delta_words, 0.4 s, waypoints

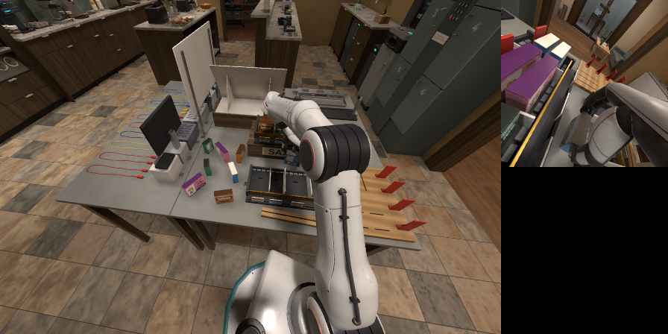R 226 614 586, 0 100 -1, 95 0 -31, 76, tips 21 16 177, 33 113 178, 9 113 178, -14 58 81, -31 58 73. Base. Camera 712, 0 77 63, 100 0 0

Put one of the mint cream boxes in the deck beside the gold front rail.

R right 16 up 38 near 29 ccw 30 close 14t500521498i499490499m500489498r499503498l500501498 B500499500
